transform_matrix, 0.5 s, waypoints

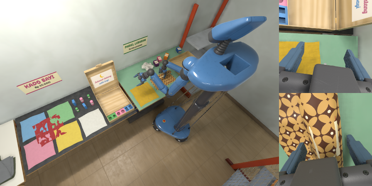R 495 18 912, 0 0 -100, 100 -1 0, 94. L 441 476 1137, 42 45 -79, 91 -19 37, 94. Base. Camera -316 1004 2323, 43 -33 -84, -55 -84 5
right matrix: 0.007 1.000 -0.003 0.495 1.000 -0.007 0.000 0.018 0.000 -0.003 -1.000 0.912; gripper: 0.094
left matrix: -0.023 0.909 0.416 0.441 0.871 -0.186 0.454 0.476 0.490 0.373 -0.788 1.137; gripper: 0.094
base: 0.000 0.000 0.000

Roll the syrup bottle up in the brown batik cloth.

right matrix: 0.007 1.000 0.000 0.495 1.000 -0.007 0.000 0.018 0.000 0.000 -1.000 0.895
left matrix: -0.023 0.909 0.416 0.441 0.871 -0.186 0.454 0.476 0.490 0.373 -0.788 1.136
